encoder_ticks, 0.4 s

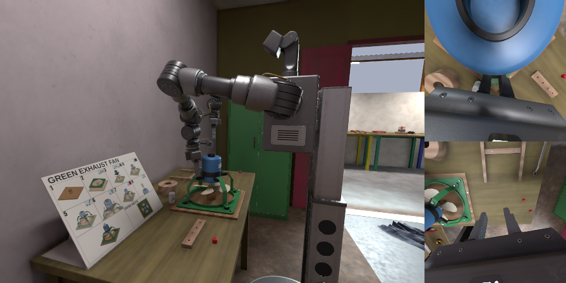R joints 121 39 -121 112 -71 18 -37, 496 -299 302, 0 0 -100, 27 -96 0, 36. L joints 105 8 -126 105 -47 11 -139, 452 62 162, -11 -11 -99, -58 82 -2, 16. Torso joints 794. Base. Camera 51 950 459, 34 -93 -14, -94 -34 0
3425,2490,667,3318,1238,2252,1632,36,3238,2134,619,3248,1509,2178,468,16,794,0,0,2048

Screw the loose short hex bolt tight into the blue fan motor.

3424,2490,666,3318,1238,2251,1632,36,3202,2156,680,3242,1440,2161,964,16,794,0,0,2048
